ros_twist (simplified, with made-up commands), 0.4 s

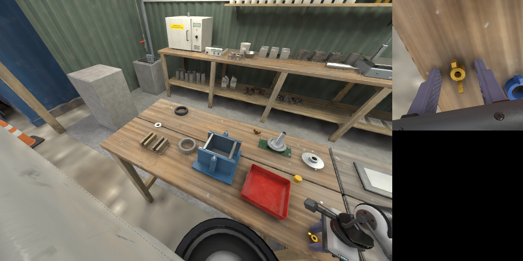R 478 -272 16, 1 1 -100, 100 -9 1, 44. Base. Camera 243 38 561, 64 34 -69, 47 -88 0

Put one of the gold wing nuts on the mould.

twist: {linear: {x: -0.001, y: 0.000, z: -0.003}, angular: {x: 0.00, y: 0.00, z: 0.00}}
gripper: {position: 0.004}
cmd_vel: {linear: {x: 0.000, y: 0.000}, angular: {z: 0.000}}
